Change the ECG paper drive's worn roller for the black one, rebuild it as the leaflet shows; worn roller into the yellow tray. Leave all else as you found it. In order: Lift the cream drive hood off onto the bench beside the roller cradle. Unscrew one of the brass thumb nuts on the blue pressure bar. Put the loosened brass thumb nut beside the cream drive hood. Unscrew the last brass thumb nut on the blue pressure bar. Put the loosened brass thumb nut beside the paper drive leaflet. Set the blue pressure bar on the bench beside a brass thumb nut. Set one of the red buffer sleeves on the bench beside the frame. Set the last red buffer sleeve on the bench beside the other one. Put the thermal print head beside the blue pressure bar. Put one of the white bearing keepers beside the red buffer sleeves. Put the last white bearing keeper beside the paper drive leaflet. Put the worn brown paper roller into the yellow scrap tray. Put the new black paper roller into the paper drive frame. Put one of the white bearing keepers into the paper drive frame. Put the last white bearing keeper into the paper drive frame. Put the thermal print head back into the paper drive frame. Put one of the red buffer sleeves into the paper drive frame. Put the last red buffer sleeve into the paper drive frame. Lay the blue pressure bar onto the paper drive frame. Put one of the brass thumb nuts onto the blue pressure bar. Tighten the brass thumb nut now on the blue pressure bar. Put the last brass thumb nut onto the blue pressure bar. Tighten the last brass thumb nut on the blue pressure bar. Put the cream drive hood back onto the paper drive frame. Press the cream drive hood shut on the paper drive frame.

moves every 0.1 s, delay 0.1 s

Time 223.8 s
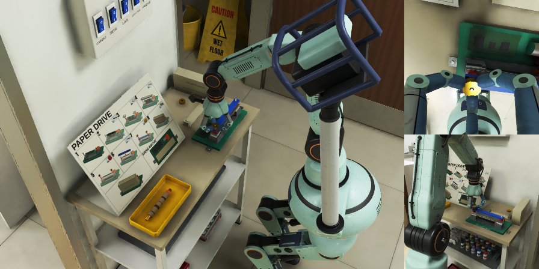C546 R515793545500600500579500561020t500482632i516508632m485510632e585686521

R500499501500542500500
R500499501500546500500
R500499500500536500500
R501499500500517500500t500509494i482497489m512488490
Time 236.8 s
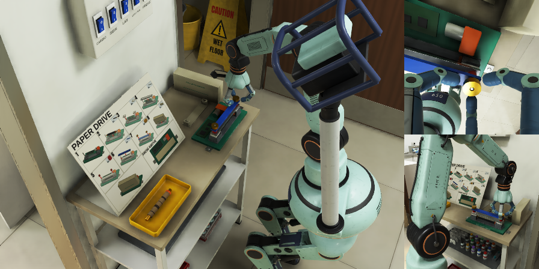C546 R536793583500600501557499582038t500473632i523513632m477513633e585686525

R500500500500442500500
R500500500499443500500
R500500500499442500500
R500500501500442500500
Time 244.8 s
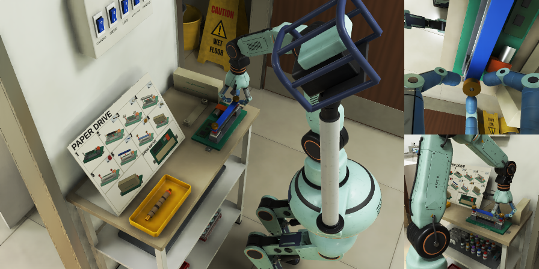C546 R536793583500600501419499559038t500474633i523513632m477513633e585686525

R500500500500443499500
R500500500500442499500
R500500500500442500500
R500500500500441500500
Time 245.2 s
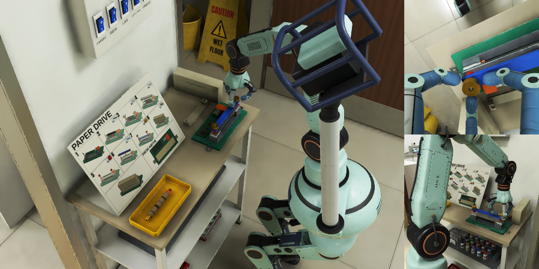C546 R536793583500600500403500475038t500474633i523513632m477513633e585686525

R500500500500443500500
R500500500500444500500
R500500500500443500500
R500500500500442500500
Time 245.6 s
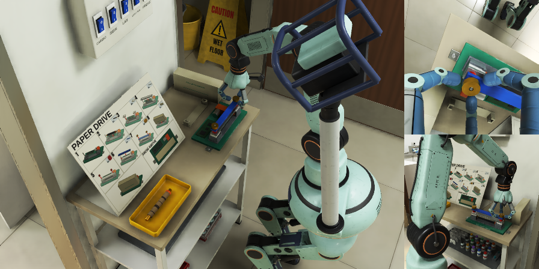C546 R536793583500600500457500410038t500474633i523513632m477513633e585686525

R500500500500442500500
R500500500500447500500
R500500500500467500500
hold
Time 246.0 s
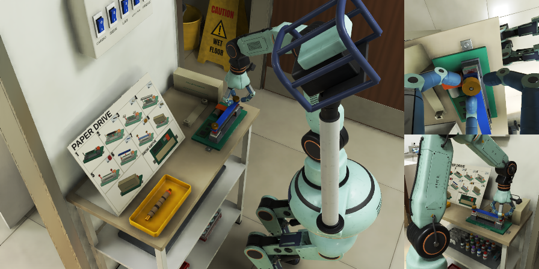C546 R536793583500600500535500406038t500474633i523513632m477513633e585686525

hold
R500500500500500500500
hold
Rt500505500i495497500m505498500
Ri491495500
Rt500505500i496498500m504498500
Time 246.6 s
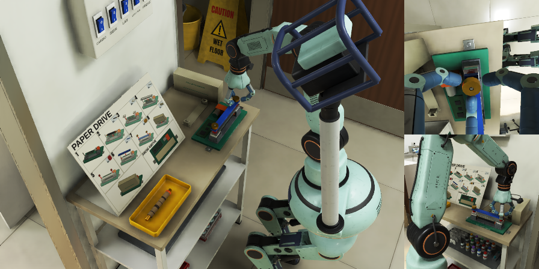C546 R536793583500600500540500408032t500476633i521512632m479512633e585686525

Rt500503500i496497500m504497500
Rt500503500i500499500m504497500
Rt500499499i498499499m501499499
Rt500501498i495497497m503498497
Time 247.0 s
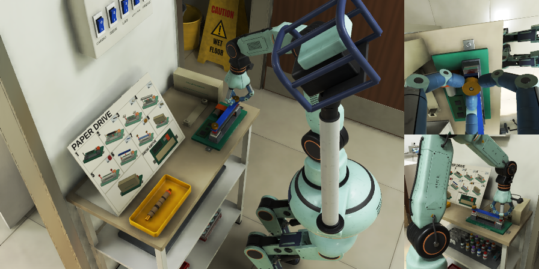C546 R536793583500600500539500408024t500479633i517510633m483510633e585686525

Rt500504496i492496495m506497495
R500500500500504500500t500503498i494497496m505498497
R500500500500524500500t500504498i493497496m505497497
R500499500501546500500i493497496m505497497
R500499501500556500500i492497495m506496496
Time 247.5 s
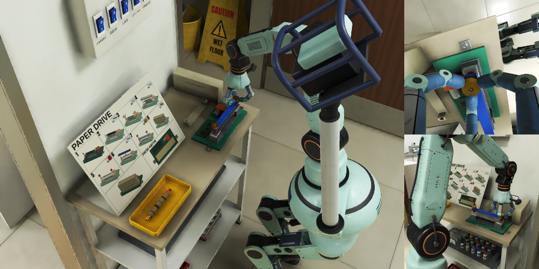C546 R536793583500600500515500401022t500480631i516509632m484509631e585686525

R500500501500558500500t500504497i491496494m507495495
R500500501500557500500t500505497i490495494m508495495
R500499501500556500500t500505497i490495493m509494494
R500499501500557500500
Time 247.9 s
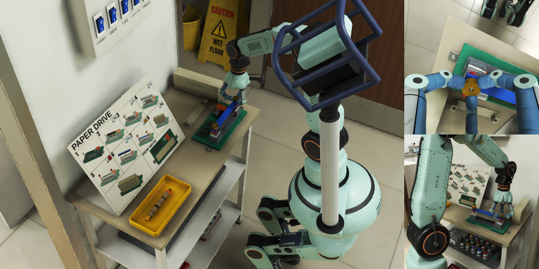C546 R536793583500600500434500425021t500481631i516509631m484509631e585686525

R500499501500558500500
R500499501500558500500
R500499501500557500500
R501499501500558500500
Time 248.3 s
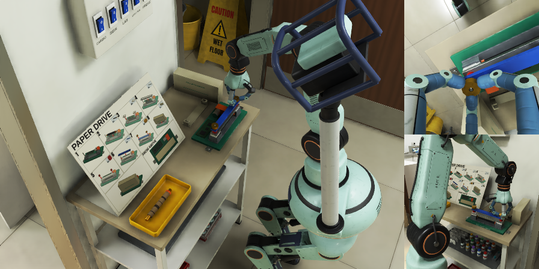C546 R536793583500600501400500504021t500481631i516508631m484509631e585686525

R501499500500558500500i489496493
R501499500500557500500
R501499500500557501500
R501499500500558501500
